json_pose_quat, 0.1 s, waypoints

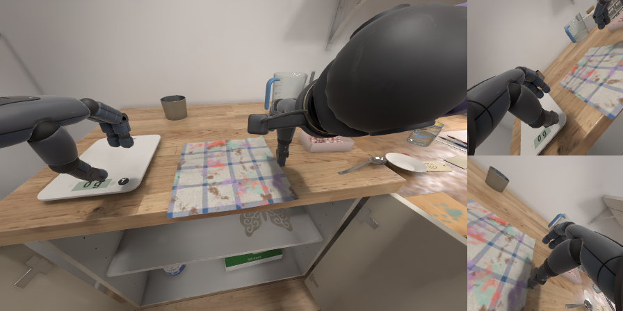R 485 -140 82, 32 -5 -95, 93 -18 32, 68, tips 17 -2 107, 26 82 107, 7 82 107. L 442 134 108, 34 -9 -93, -90 25 -36, 40, tips 17 -12 106, 26 -68 107, 7 -68 107. Head -9 36. Camera 239 -13 236, 80 -12 -58, -15 -99 0
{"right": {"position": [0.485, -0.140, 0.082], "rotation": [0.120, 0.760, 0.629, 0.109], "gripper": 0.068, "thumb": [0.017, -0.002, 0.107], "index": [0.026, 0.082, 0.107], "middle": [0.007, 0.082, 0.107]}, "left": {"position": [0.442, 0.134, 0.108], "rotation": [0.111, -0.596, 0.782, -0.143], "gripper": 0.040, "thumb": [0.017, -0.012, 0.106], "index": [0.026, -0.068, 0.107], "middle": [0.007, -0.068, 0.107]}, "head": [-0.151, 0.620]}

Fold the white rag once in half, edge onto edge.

{"right": {"position": [0.464, -0.146, 0.082], "rotation": [0.135, 0.714, 0.675, 0.130], "gripper": 0.055, "thumb": [0.017, 0.004, 0.105], "index": [0.026, 0.076, 0.107], "middle": [0.007, 0.076, 0.107]}, "left": {"position": [0.428, 0.106, 0.088], "rotation": [0.127, -0.597, 0.776, -0.161], "thumb": [0.016, -0.013, 0.106], "index": [0.026, -0.067, 0.107], "middle": [0.007, -0.067, 0.107]}, "head": [-0.151, 0.619]}
